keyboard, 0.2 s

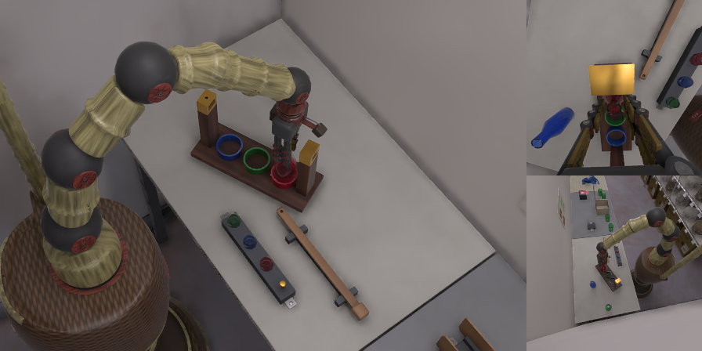R 82 1596 967, 0 100 0, -50 0 -87, 39. Base. Camera 1756, 1 87 49, 100 -1 0

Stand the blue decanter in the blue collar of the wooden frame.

> r8 w1
